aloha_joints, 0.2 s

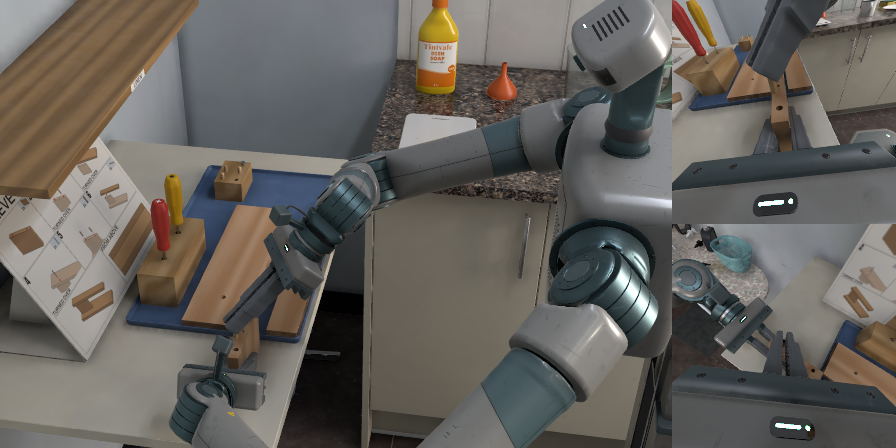R joints 64 7 -67 115 -149 95 56, 611 134 139, 61 35 -71, 50 -87 0, 6. L joints 49 46 -60 93 -59 52 -70, 610 103 31, 4 -91 -42, -100 -4 0, 18. Torso joints 740. Base. Camera 201 1258 1136, 18 -81 -56, -98 -21 0
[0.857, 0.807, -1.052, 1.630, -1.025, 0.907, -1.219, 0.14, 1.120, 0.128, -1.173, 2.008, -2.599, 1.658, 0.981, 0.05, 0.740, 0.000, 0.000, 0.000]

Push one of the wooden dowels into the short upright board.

[0.845, 0.805, -1.048, 1.621, -1.016, 0.909, -1.236, 0.00, 1.117, 0.114, -1.190, 1.993, -2.607, 1.641, 0.984, 0.00, 0.740, 0.000, 0.000, 0.000]
